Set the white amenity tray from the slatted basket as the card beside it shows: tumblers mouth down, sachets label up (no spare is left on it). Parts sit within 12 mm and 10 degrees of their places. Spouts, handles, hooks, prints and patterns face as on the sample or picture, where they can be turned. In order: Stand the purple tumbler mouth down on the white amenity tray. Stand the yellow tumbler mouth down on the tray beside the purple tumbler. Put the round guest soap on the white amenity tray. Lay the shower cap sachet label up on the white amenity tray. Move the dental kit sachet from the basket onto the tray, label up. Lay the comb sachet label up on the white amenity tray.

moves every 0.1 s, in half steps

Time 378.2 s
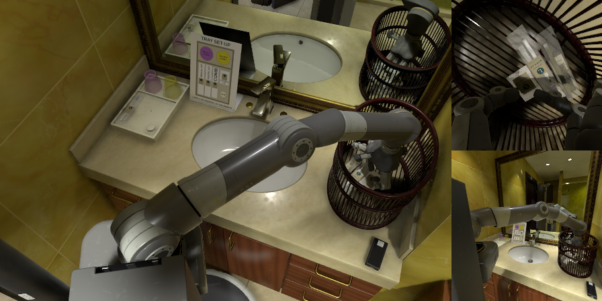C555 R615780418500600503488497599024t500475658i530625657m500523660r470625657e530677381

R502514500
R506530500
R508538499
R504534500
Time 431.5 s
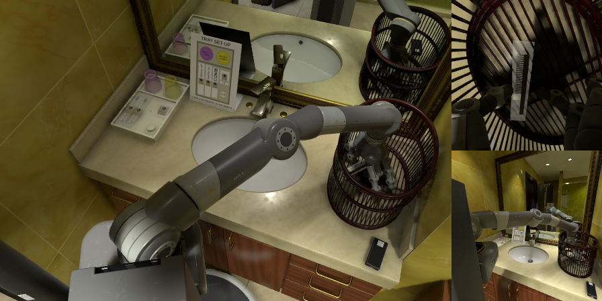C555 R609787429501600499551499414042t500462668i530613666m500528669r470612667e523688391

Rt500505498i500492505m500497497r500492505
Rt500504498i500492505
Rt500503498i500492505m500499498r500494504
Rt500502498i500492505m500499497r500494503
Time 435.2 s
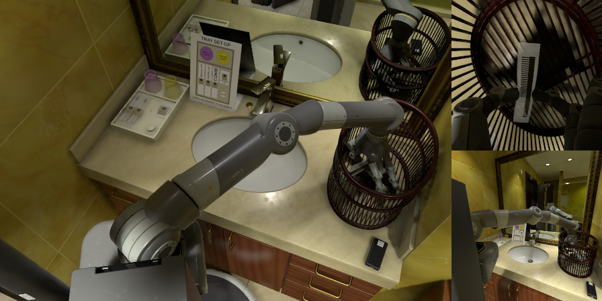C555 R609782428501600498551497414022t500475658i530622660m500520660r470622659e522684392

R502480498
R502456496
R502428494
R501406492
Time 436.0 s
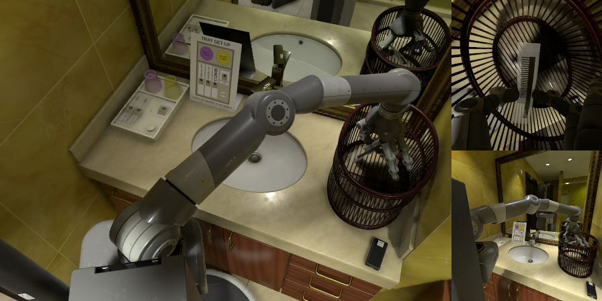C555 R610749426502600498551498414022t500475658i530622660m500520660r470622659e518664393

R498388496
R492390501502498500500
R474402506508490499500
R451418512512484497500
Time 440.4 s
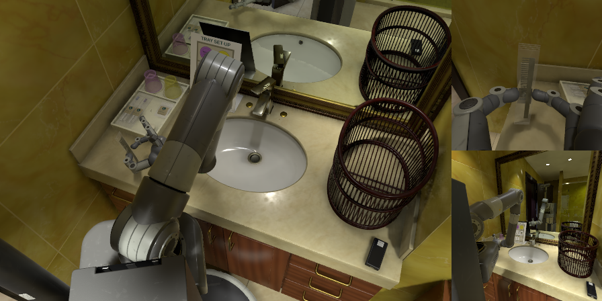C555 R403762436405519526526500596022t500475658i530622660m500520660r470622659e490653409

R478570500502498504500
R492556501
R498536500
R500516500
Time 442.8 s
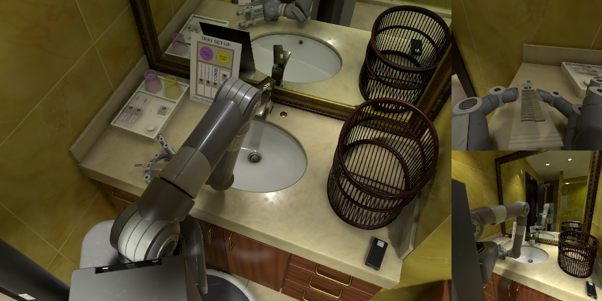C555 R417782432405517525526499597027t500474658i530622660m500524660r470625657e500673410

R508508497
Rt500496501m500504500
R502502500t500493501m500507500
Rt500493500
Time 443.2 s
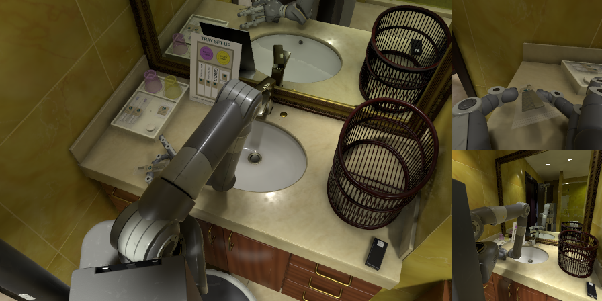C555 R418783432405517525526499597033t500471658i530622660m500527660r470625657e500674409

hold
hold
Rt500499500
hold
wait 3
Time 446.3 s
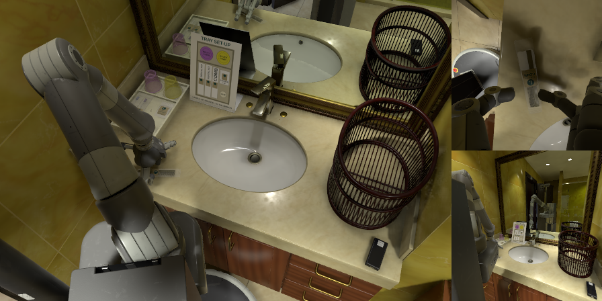C555 R422785431499600503525497597041t500467658i530621660m500531660r470625657e408626392

R502502500500496496500
hold
hold
R498504502500494500500
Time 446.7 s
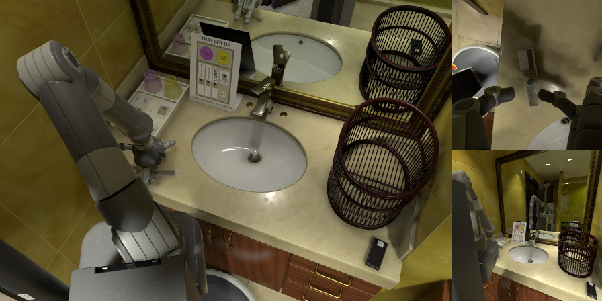C555 R422786431501600503523497597041t500467658i530621660m500531660r470625657e406626391

R498510506500486500500
R499514510500482500500
R497516510500480500500
R497518508500480500500
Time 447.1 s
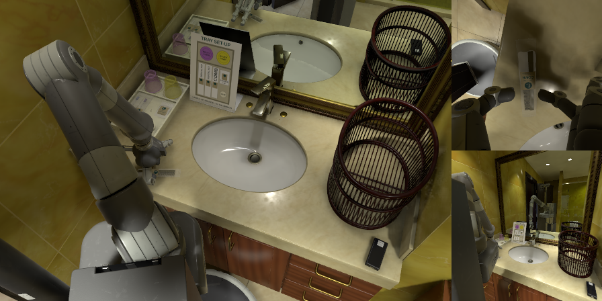C555 R422788433501600503511497599041t500467658i530621660m500531660r470625657e407628394

R498520506500486502500
R498522504500492502500
R500520502
R500512500
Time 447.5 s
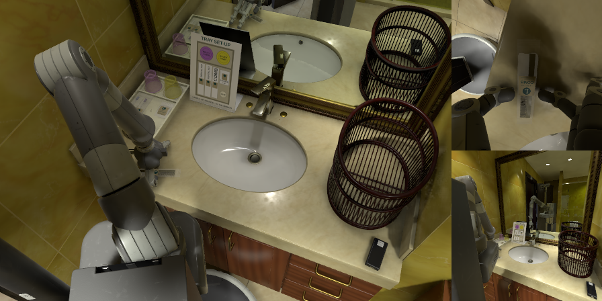C555 R421793434500600503503497600041t500467658i530621660m500531660r470625657e410632398

hold
hold
Rt500505500i500503497m500495499
Rt500506500
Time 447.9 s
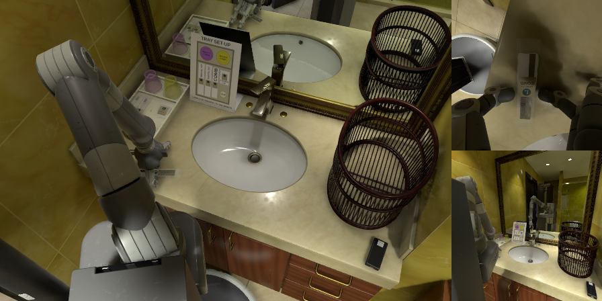C555 R421794433500600503504497600040t500467658i530621660m500530660r470625657e410632399

Rm500495500
Rt500504500m500495500
hold
Rt500503500
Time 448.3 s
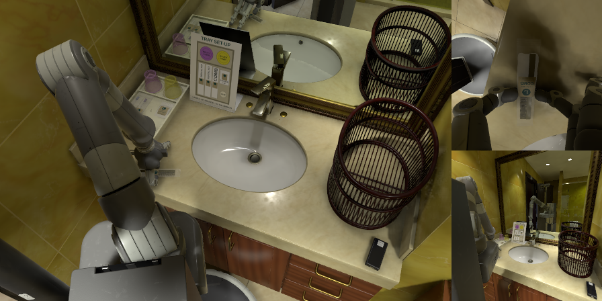C555 R421794433500600503504497600028t500473658i530620661m500524660r470625657e410632399

Rt500499500
Rt500500499i500501499m500497499r500495504
Rt500501499i500499501m500496499r500493506
Ri500497502r500493506
Ri500498502m500497499r500492506
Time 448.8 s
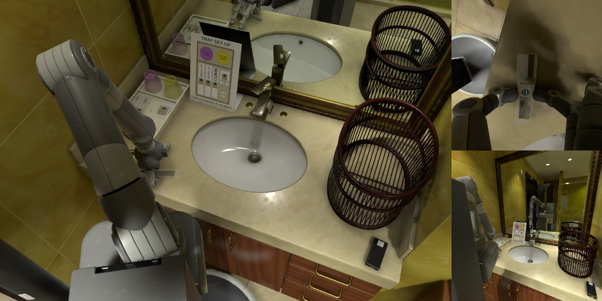C555 R421794433500600503504497600023t500474657i530618663m500520659r470619662e410632399

R500496500t500502500
R500490500i500497502m500499500
R500480500i500499501r500498501
R500470498i500500499r500501500
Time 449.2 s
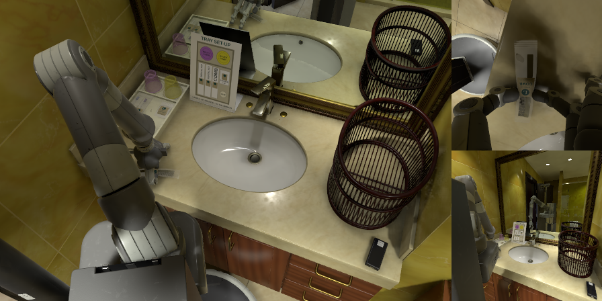C555 R421791433500600503503497600022t500475658i530615665m500520659r470613666e410630397

R502468500r500503498
R500472500i500504497m500499500r500504497
R500484500r500505495
Ri500509493
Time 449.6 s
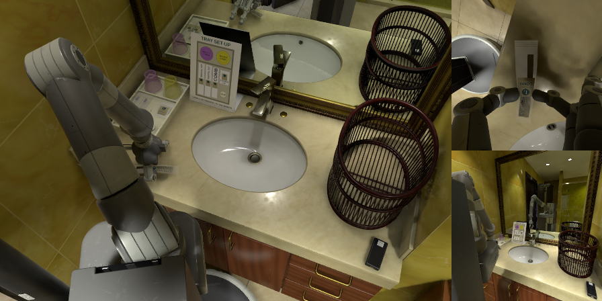C555 R421785433500600503504497600022t500475658i530616664m500520660r470613667e409626393

Rr500509493
hold
Ri500502498r500507494
hold
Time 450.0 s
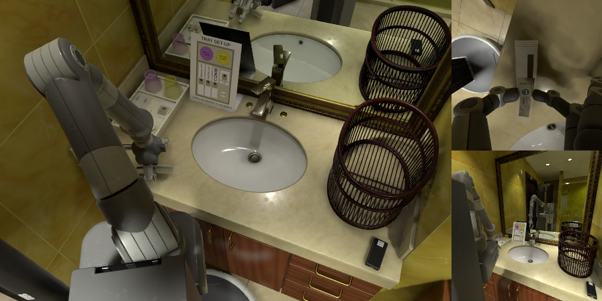C555 R421786433500600503504497600022t500475658i530622660m500520660r470621661e409626393

hold
hold
hold
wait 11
R500476500
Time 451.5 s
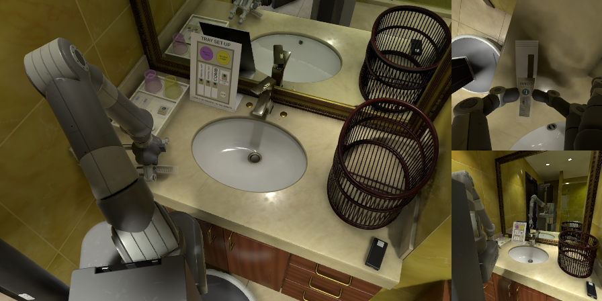C555 R421785433500600503504497600022t500475658i530622659m500520660r470620661e409626393

R502450504500498500500
R513432517500494500500
R526428532500488502500
R544440555500480504500e534478496
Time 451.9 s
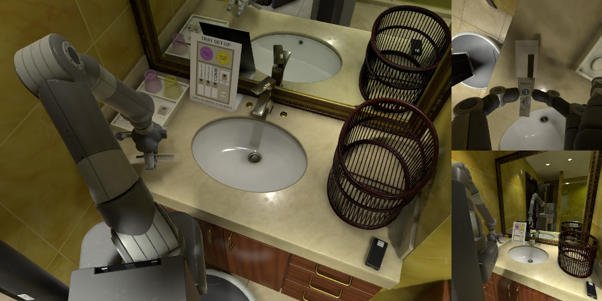C555 R425771438498600503497497600022t500475658i530622659m500520660r470620661e411618386

R557458572498472504500
R560470584498468506500
R558476588501466508500
R548480587503466508500
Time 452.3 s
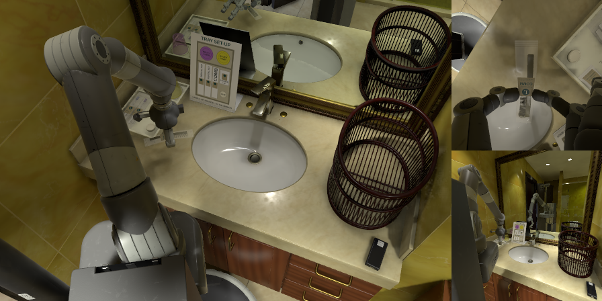C555 R438764457493600502472496596022t500475658i530622659m500520660r470620661e422619393

R534482584502464506500
R516486581505464508500
R501492576505466508500
R489496573505466508500
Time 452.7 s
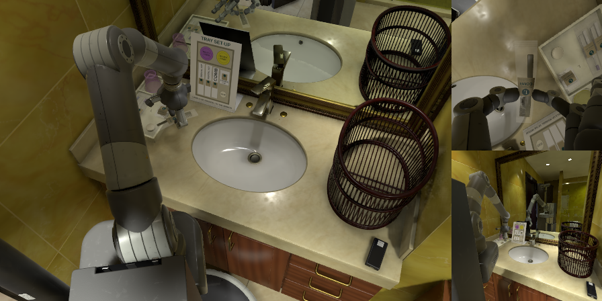C555 R440761474487599501447492585022t500475658i530622659m500520660r470620661e432625401

R473500572505464508500e514540533
R457504569507464508500e506542532
R442508564507466508500e502544530
R430512559507468510500e496546530
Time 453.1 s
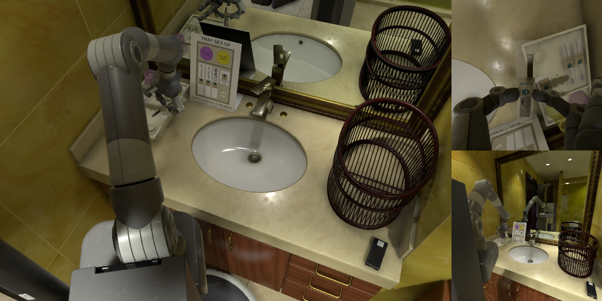C555 R430763489481598500427486567022t500475658i530622659m500520660r470620661e434635409

R416516554507466510500e490550529
R407518551509468507500
R411522546509470507500
R432536537506476506500
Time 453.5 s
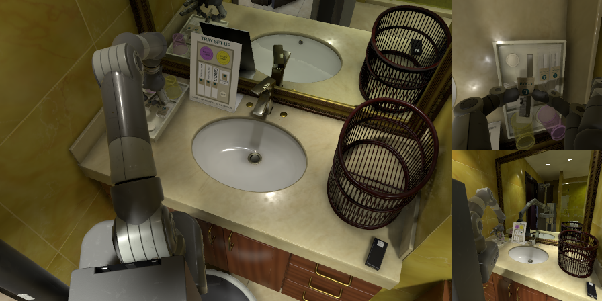C555 R410767500476597499414479547022t500475658i530622659m500520660r470620661e431647415

R454554525504486506500
R477566512502494504500
R494570502502498502500
R502556500
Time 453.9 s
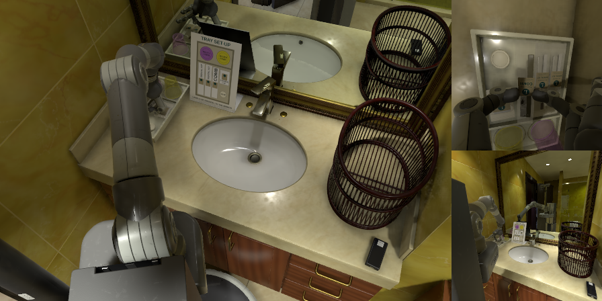C555 R406782502474597499412477542021t500475658i530622659m500520660r470620661e430660420

R502538500
R500518500
hold
hold
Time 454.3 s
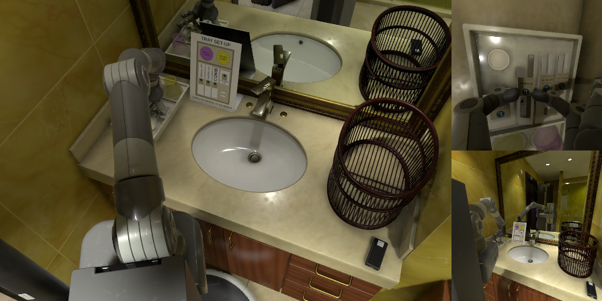C555 R406785502474597499412477542021t500475658i530622659m500520660r470620661e430663421

hold
hold
hold
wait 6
R500496500m500500501r500504496
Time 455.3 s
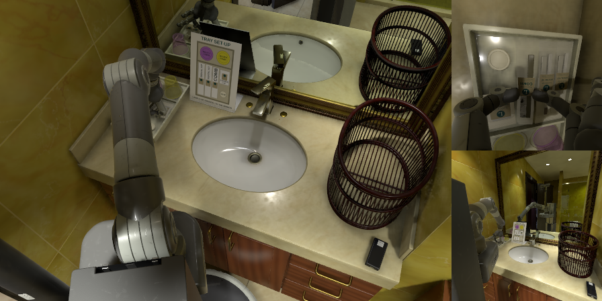C555 R406785502474597499412477542021t500475658i530622659m500520660r470620661e430663421

R500494500t500499500i500501499m500502500r500505496
R500492500t500494500i500502498m500508500
R500488500t500493500m500510500r500505496
R500478500r500502498
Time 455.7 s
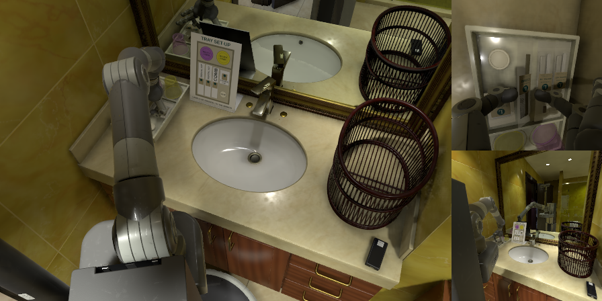C555 R406783502474597500412477542032t500471658i530624657m500526660r470624657e430662420

R500468500
R500456500r500501499
R500452500
R502460498
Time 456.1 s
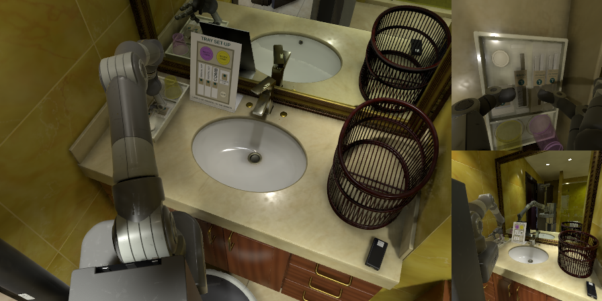C555 R406774502474597500412477542039t500468657i530624657m500530660r470623659e430656418

R500472498
R500484500
hold
hold
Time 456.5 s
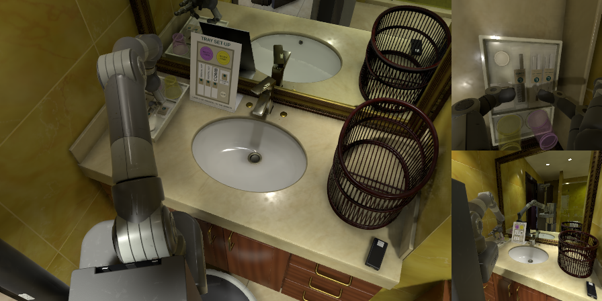C555 R406770502474597500412477542039t500468658i530624657m500530660r470623658e430653418

hold
R505480490506500498500t500494503m500508505
R510456477510502497500t500491511m500516518e494430468
R517432463516502503500t500481518m500517516e509400451
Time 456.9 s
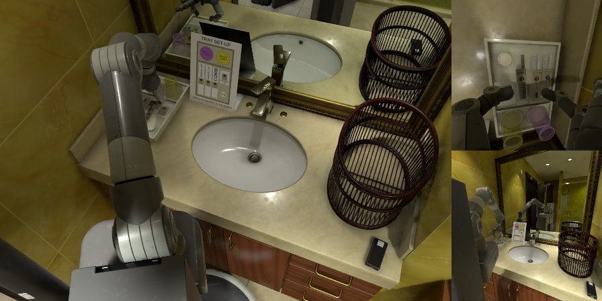C555 R408764499475597505413475542058t500461664i530624657m500542673r470623658e430646414

R525426454521502509500m500512510e532390442
R531432454519502519500
R529446456518502527500t500496502m500502501
R525460460516500531500
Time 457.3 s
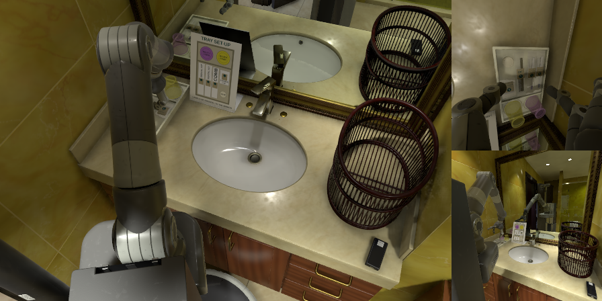C555 R413750489461590520419456538080t500446677i530624657m500550678r470623658e443624402

R524466464514500533500
R522468466514500533500
R522470468514498531500
R516476475510498527500
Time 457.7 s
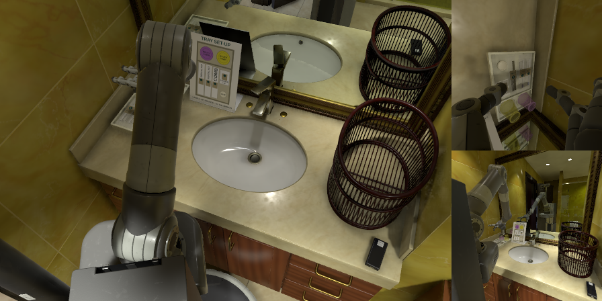C555 R418743482442576530431435531079t500448676i530624657m500550678r470623658e465619395

R511482483507500520500
R505492492505500512500
hold
hold
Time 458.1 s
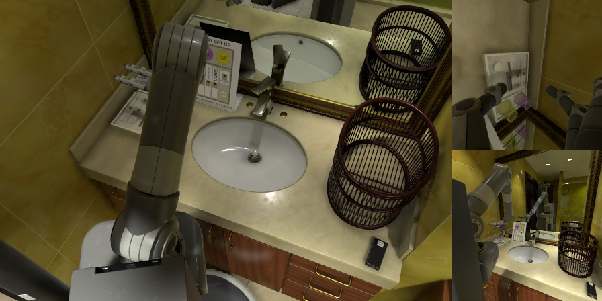C555 R418741480437571532436429529079t500448676i530624657m500550678r470623658e473619393

hold
hold
R500498500
hold
hold
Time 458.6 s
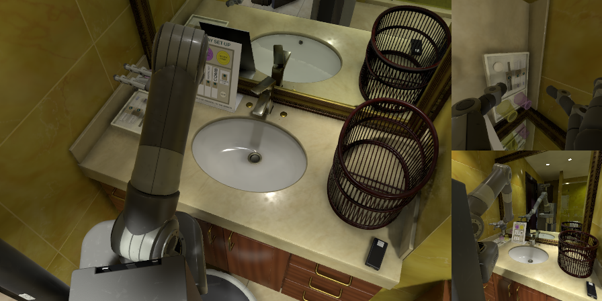C555 R418741481437570532436429529079t500448676i530624657m500550678r470623658e473619393

hold
hold
hold
hold
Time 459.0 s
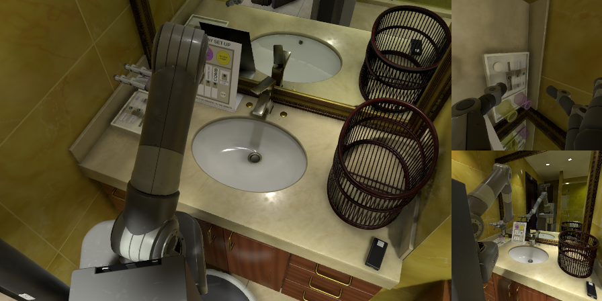C555 R418741481437571532436429529079t500448676i530624657m500550678r470623658e473619393

hold
hold
hold
hold
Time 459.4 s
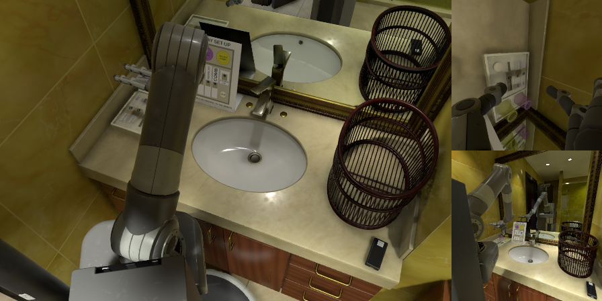C555 R418741481437571532436429529079t500448676i530624657m500550678r470623658e473619393

done
